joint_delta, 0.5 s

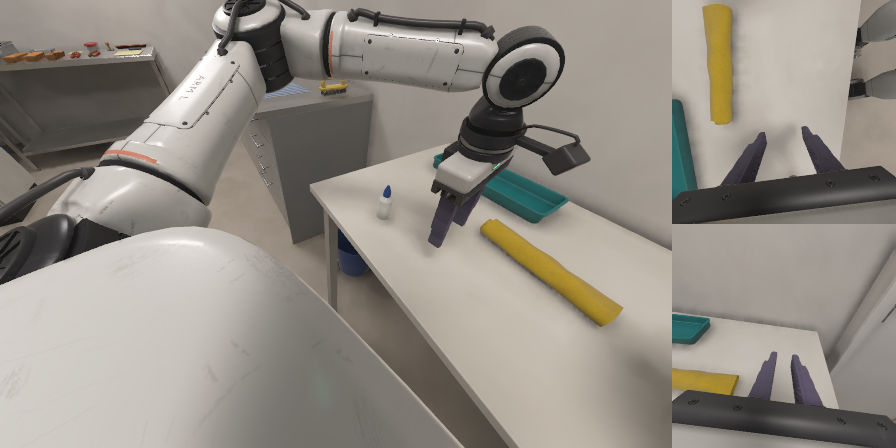R joints 133 44 -126 133 -131 79 108, 537 -234 159, 84 -21 -50, -25 -97 0, 26. L joints 115 34 -104 100 104 -83 -31, 482 142 83, 12 -1 -99, -99 6 -12, 65. Torso joints 274. Base. Camera 125 61 387, 48 53 -70, 75 -67 0

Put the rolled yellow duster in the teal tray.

R498502498497498498498500 L498496500495501500498500 B533499456
